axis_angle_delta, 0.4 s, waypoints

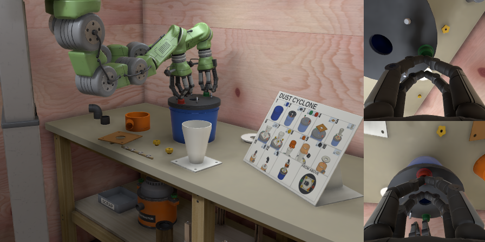R 528 132 211, 15 9 -98, -52 86 0, 0, tips 18 -4 143, 18 6 144, -18 5 146, -18 -6 146. L 687 208 211, 13 -7 -99, 75 66 5, 0, tips 18 4 144, 18 -7 143, -18 -5 146, -18 6 145. Base. Camera -113 -1556 594, 34 90 -27, 94 -35 0

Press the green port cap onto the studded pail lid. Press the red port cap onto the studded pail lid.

right position: 0.0 0.0 -1.4; rotation: -0.37 0.93 -0.01 1.1; thumb: 0.1 0.7 -0.2; index: 0.0 -1.2 -0.4; middle: 0.0 -1.3 -0.6; ring: 0.0 1.3 -0.6
left position: -0.1 0.1 -1.3; rotation: -0.65 0.75 -0.06 1.6; thumb: 0.0 -0.8 -0.1; index: 0.0 1.3 -0.3; middle: 0.0 1.2 -0.6; ring: 0.0 -1.2 -0.6
base: 0.0 0.0 0.0
